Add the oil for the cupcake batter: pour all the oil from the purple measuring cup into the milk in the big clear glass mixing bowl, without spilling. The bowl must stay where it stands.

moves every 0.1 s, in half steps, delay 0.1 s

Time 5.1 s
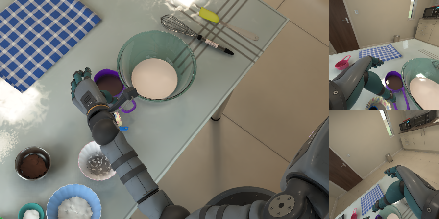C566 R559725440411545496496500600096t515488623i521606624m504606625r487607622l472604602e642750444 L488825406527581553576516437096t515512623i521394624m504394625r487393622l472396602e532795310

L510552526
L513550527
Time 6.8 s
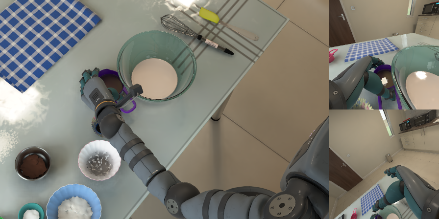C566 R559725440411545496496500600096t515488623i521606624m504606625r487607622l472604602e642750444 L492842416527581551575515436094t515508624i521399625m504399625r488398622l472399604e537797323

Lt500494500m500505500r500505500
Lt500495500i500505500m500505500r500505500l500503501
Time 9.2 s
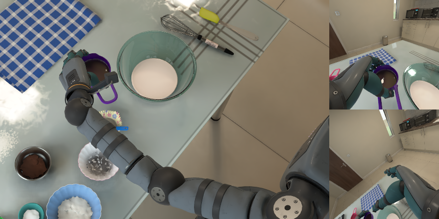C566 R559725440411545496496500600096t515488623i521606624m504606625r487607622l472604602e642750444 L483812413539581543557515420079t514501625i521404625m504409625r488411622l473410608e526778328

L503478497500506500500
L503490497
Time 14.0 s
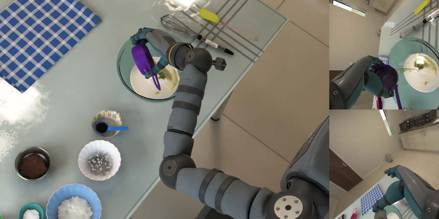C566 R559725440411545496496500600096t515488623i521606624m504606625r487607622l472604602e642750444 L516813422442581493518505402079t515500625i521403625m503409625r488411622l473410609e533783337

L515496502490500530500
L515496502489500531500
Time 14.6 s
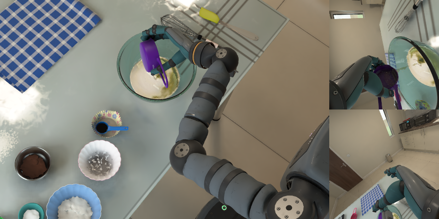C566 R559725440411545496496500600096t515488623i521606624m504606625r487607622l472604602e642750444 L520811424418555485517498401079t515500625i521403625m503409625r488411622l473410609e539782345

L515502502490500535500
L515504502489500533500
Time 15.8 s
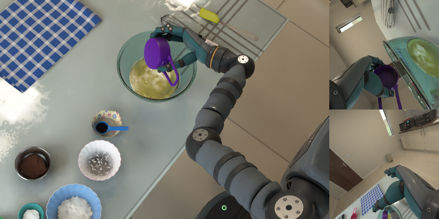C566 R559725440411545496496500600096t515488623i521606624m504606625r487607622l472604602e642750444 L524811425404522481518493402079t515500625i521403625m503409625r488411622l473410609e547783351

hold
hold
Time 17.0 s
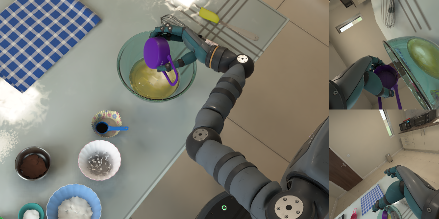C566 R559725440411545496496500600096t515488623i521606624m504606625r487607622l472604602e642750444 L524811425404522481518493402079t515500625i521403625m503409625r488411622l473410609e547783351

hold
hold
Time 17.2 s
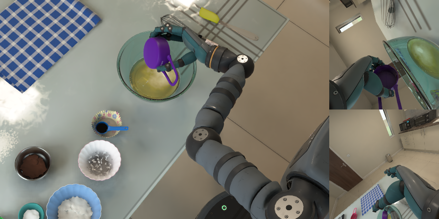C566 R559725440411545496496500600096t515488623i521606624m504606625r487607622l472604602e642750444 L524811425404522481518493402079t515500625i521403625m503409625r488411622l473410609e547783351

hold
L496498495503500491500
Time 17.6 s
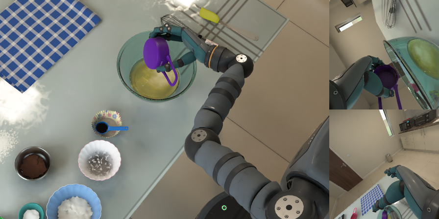C566 R559725440411545496496500600096t515488623i521606624m504606625r487607622l472604602e642750444 L523811425406527481518494402079t515500625i521403625m503409625r488411622l473410609e546783351

L486492494511500469500
L485494492512498465500e470484484
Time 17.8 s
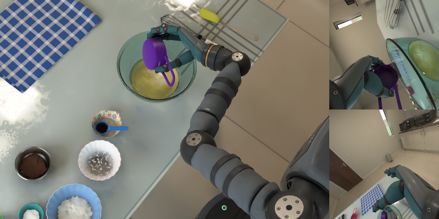C566 R559725440411545496496500600096t515488623i521606624m504606625r487607622l472604602e642750444 L522811425409538483517496402079t515500625i521403625m503409625r488411622l473410609e544783349

L485496492512498465500e470480484
L485496492512500465500e472488477
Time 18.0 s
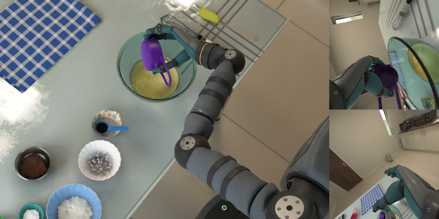C566 R559725440411545496496500600096t515488623i521606624m504606625r487607622l472604602e642750444 L520811424417553485517499402079t515500625i521403625m503409625r488411622l473410609e539780345

L485498492512500465500
L484498490512500465500
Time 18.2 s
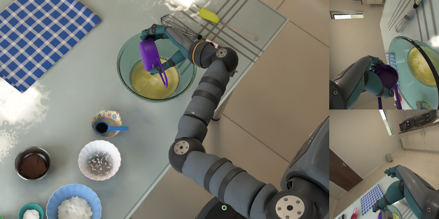C566 R559725440411545496496500600096t515488623i521606624m504606625r487607622l472604602e642750444 L519811424423562487517500401079t515500625i521403625m503409625r488411622l473410609e537780344

L482500491512500465500
L482502491510500465500
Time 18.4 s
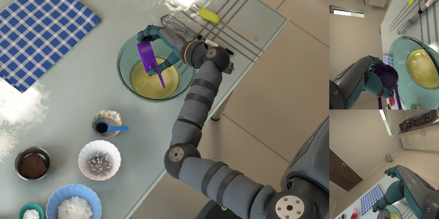C566 R559725440411545496496500600096t515488623i521606624m504606625r487607622l472604602e642750444 L517812423434575491517503402079t515500625i521403625m503409625r488411622l473410609e534781339

L482502491510500465500
L482502491512500465500t500478500m501507499
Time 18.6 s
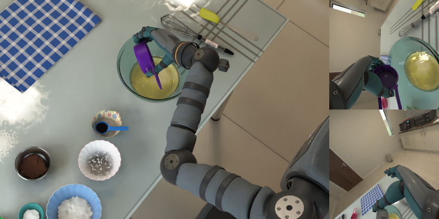C566 R559725440411545496496500600096t515488623i521606624m504606625r487607622l472604602e642750444 L516813422445583494518505402079t515500625i521403625m503409625r488411622l473410609e532781336

L482504491512500465500
L483504493512498465500
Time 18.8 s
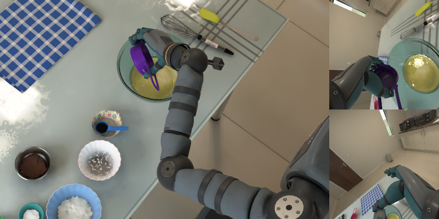C566 R559725440411545496496500600096t515488623i521606624m504606625r487607622l472604602e642750444 L514813422457590498519507402079t514500625i521403625m504409625r488411622l473410609e530782333

L481500491512498465500
L469494489512498465500
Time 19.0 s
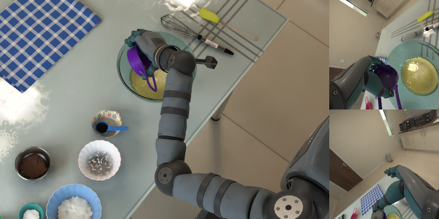C566 R559725440411545496496500600096t515488623i521606624m504606625r487607622l472604602e642750444 L512814421469595502521509403079t514500625i521403625m504409625r488411622l473410609e529782331

L454490487512498465500
L447486485513496467500
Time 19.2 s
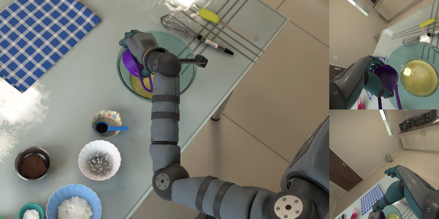C566 R559725440411545496496500600096t515488623i521606624m504606625r487607622l472604602e642750444 L509813421479598505522510403079t514500625i521403625m504409625r488411622l473410609e529782329

L447484485513492467500
L445482486513488469500
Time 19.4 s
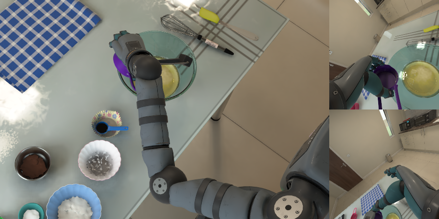C566 R559725440411545496496500600096t515488623i521606624m504606625r487607622l472604602e642750444 L503812419495599511527512404079t514500625i521403625m504409625r488411622l473410609e527780327

L447482485513486469500
L449484484513484469500
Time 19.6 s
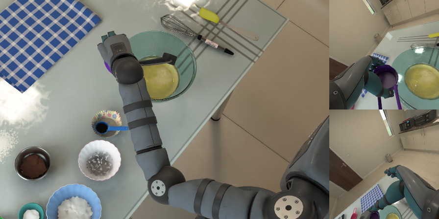C566 R559725440411545496496500600096t515488623i521606624m504606625r487607622l472604602e642750444 L497810418506599516533513407079t514500625i521403625m504409625r488411622l473410609e526779327

L452488486514484471500
L452492486515482472500
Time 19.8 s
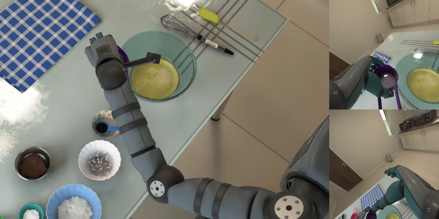C566 R559725440411545496496500600096t515488623i521606624m504606625r487607622l472604602e642750444 L492808417516596522540514410079t514500625i521403625m504409625r488411622l473410609e525777327

L454500485515480474500
L457516484518478476500
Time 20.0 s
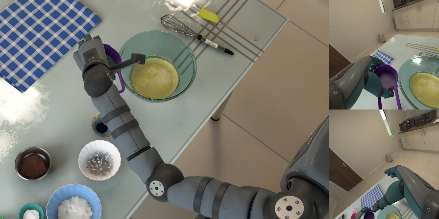C566 R559725440411545496496500600096t515488623i521606624m504606625r487607622l472604602e642750444 L487808416524593529548515414079t514500625i521403625m504409625r488411622l473410609e525777328

L464532486518478476500
L479550488516476478500
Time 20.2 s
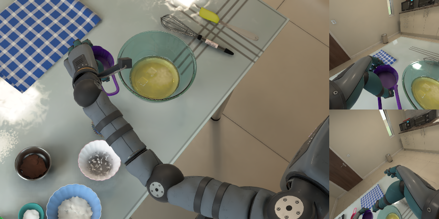C566 R559725440411545496496500600096t515488623i521606624m504606625r487607622l472604602e642750444 L482811415530588538557515419079t514500625i521403625m504409625r488411622l473410609e526778328

L495564491515476481500t502478500
L508578493511474488500
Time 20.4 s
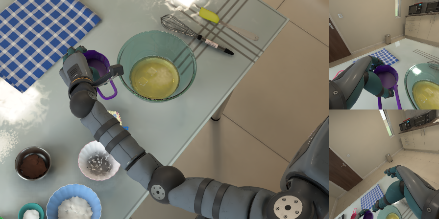C566 R559725440411545496496500600096t515488623i521606624m504606625r487607622l472604602e642750444 L481818414533583545565515426079t514500625i521403625m504409625r488411622l473410609e528782327

L518584498505474496500
L526580502502482499500
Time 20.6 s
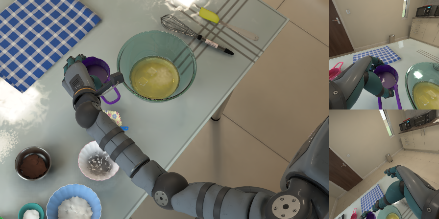C566 R559725440411545496496500600096t515488623i521606624m504606625r487607622l472604602e642750444 L483828415529581550573515433079t515500625i521403625m504409625r488411622l473410609e531789325

L529568506
L527552506
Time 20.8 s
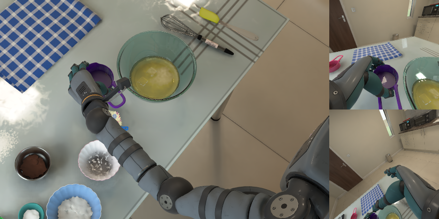C566 R559725440411545496496500600096t515488623i521606624m504606625r487607622l472604602e642750444 L485834415528581552575515435079t515500625i521403625m504409625r488411622l473410609e532791325

L520538504
L515524502
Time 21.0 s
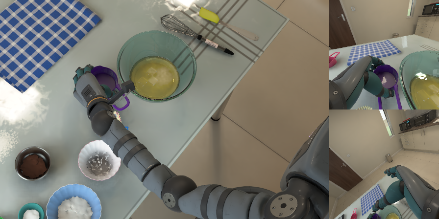C566 R559725440411545496496500600096t515488623i521606624m504606625r487607622l472604602e642750444 L488840417528581552575516435079t515500625i521403625m504409625r488411622l473410609e536793327

L512516498
hold
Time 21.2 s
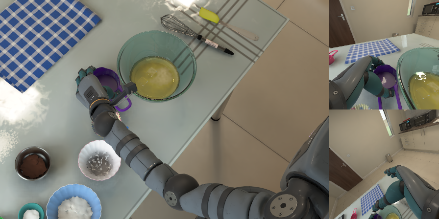C566 R559725440411545496496500600096t515488623i521606624m504606625r487607622l472604602e642750444 L489842417528581552575516435079t515500625i521403625m504409625r488411622l473410609e536794327

L503500497
hold
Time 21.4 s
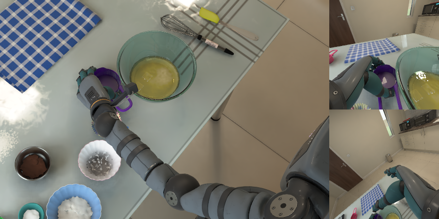C566 R559725440411545496496500600096t515488623i521606624m504606625r487607622l472604602e642750444 L489842417528581552575516435079t515500625i521403625m504409625r488411622l473410609e536794327

hold
hold
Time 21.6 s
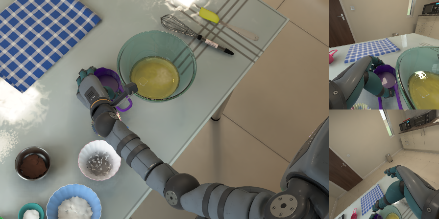C566 R559725440411545496496500600096t515488623i521606624m504606625r487607622l472604602e642750444 L489843417528581551575515435079t516500625i521403625m504409625r488411622l473410609e536794328

hold
hold
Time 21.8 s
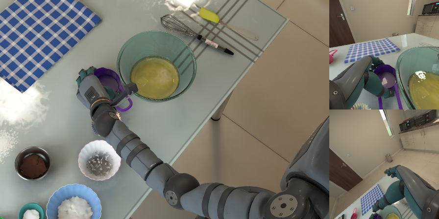C566 R559725440411545496496500600096t515488623i521606624m504606625r487607622l472604602e642750444 L489843417528581551575515435079t516500625i521403625m504409625r488411622l473410609e536794328

Lt500485501i500509501m500505500
Lt500496500i500503500m500502500
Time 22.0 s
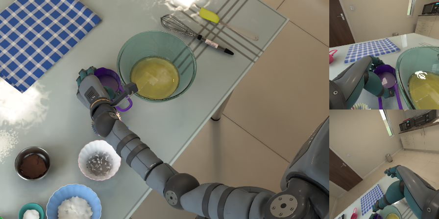C566 R559725440411545496496500600096t515488623i521606624m504606625r487607622l472604602e642750444 L489843417528581551575515435079t516500625i521403625m504409625r488411622l473410609e536794328

Lt500501500i500499500m500499500r500499500l500499500
Lt500501500i500499500m500499500r500498500l500498499
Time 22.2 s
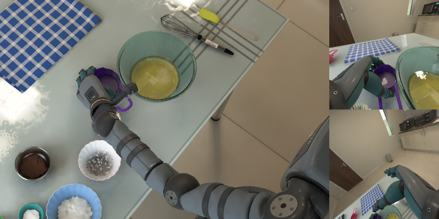C566 R559725440411545496496500600096t515488623i521606624m504606625r487607622l472604602e642750444 L489843417528581551575515435081t516502624i521402625m504408625r488411622l472409609e536794328

Lt500501500i500498500m500498500r500497500l500498499
Lt500502500i500498500m500497500r500497500l500497499
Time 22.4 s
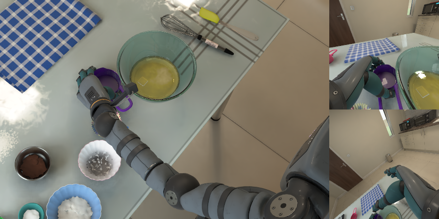C566 R559725440411545496496500600096t515488623i521606624m504606625r487607622l472604602e642750444 L489843417528581551575515435084t516502624i521401625m504407625r488410622l473410609e536794328

Lt500506500i500495500m500492500r500492500l499491496
Lt500509499i500494499m500487500r500487500l499487494
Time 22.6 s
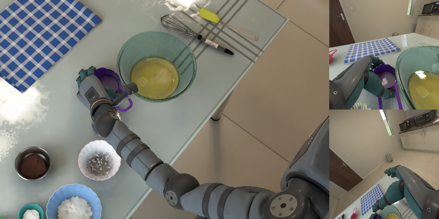C566 R559725440411545496496500600096t515488623i521606624m504606625r487607622l472604602e642750444 L489843417528581551575515435089t516505625i521398625m504404625r488407622l473407608e536794328

Lm500490500
Lr500493500l499491496
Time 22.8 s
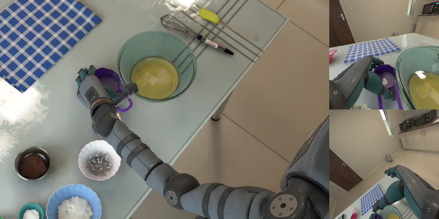C566 R559725440411545496496500600096t515488623i521606624m504606625r487607622l472604602e642750444 L489843417528581551575515435096t516510624i521397625m504395625r488397622l473401605e536794328

Lt499502499r500496500
hold
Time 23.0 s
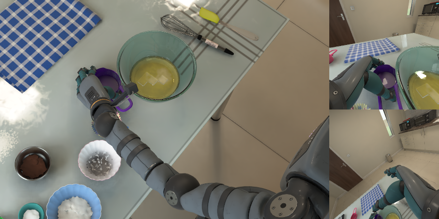C566 R559725440411545496496500600096t515488623i521606624m504606625r487607622l472604602e642750444 L489843417528581551575515435096t516512623i521398625m504394625r487394622l472397603e536794328

hold
hold
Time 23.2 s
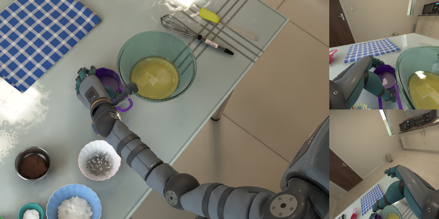C566 R559725440411545496496500600096t515488623i521606624m504606625r487607622l472604602e642750444 L489843417528581551575515435096t515512623i521398625m504394625r487393622l472396602e536794328

hold
hold
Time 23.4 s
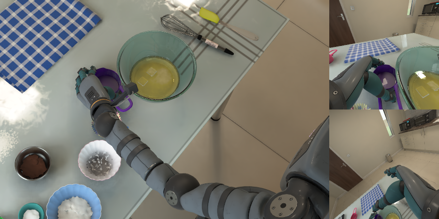C566 R559725440411545496496500600096t515488623i521606624m504606625r487607622l472604602e642750444 L489843417528581551575515435096t515512623i521398625m504394625r487393622l472396602e536794328

L501496496
L499486490
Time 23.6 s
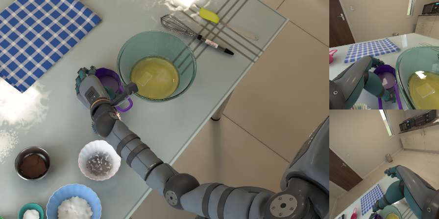C566 R559725440411545496496500600096t515488623i521606624m504606625r487607622l472604602e642750444 L489843417528581551575515435096t515512623i521398625m504394625r487393622l472396602e536794328

L494474481e484498476
L489456470e478496463
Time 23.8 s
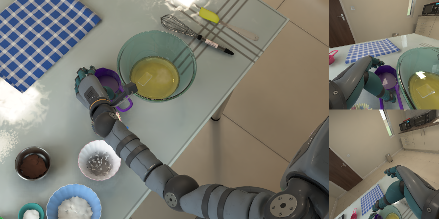C566 R559725440411545496496500600096t515488623i521606624m504606625r487607622l472604602e642750444 L488840415528581551575515435096t515512623i521398625m504394625r487393622l472396602e535794324

L482438462
L481424460
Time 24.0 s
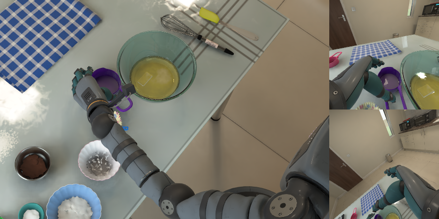C566 R559725440411545496496500600096t515488623i521606624m504606625r487607622l472604602e642750444 L487836413528581551575516435096t515512623i521398625m504394625r487393622l472396602e534794322

L482416462
L487410471
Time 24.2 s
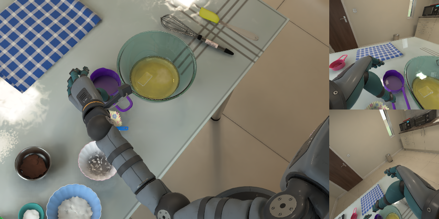C566 R559725440411545496496500600096t515488623i521606624m504606625r487607622l472604602e642750444 L484825407527581552575516435096t515512623i521398625m504394625r487393622l472396602e530792314

L491414478
L495434485
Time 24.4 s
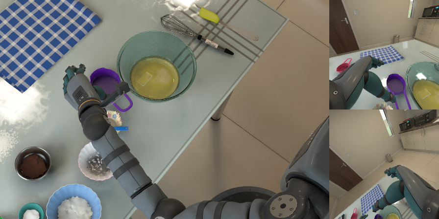C566 R559725440411545496496500600096t515488623i521606624m504606625r487607622l472604602e642750444 L483815405527581552575516435096t515512623i521398625m504394625r487393622l472396602e528789311

L497458490
L501480496
